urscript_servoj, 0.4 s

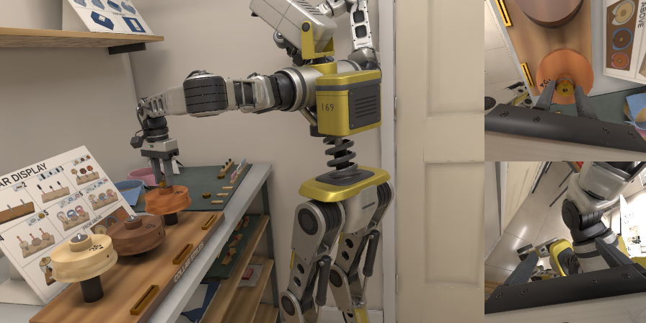R joints 163 20 -139 117 -4 108 144, 176 -161 393, -72 -24 -64, -69 19 70, 110. L joints 77 124 -83 126 93 -83 -72, 193 492 160, 0 1 -100, 96 28 1, 38. Torso joints 453. Base. Camera -804 872 467, 81 -53 -26, -57 -82 -11
servoj([2.8378, 0.3496, -2.4303, 2.0478, -0.0669, 1.8884, 2.5151]) # right
rq_move(0) # right
servoj([1.3432, 2.1608, -1.4437, 2.1915, 1.6311, -1.4429, -1.2483]) # left
rq_move(167) # left
set_torso([0.453])
set_base([0.000, 0.000, 0.0000])

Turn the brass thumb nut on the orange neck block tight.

servoj([2.8360, 0.3489, -2.4308, 2.0491, -0.0680, 1.8860, 2.5147]) # right
servoj([1.3402, 2.1596, -1.4456, 2.1893, 1.6315, -1.4373, -0.4083]) # left
set_torso([0.454])
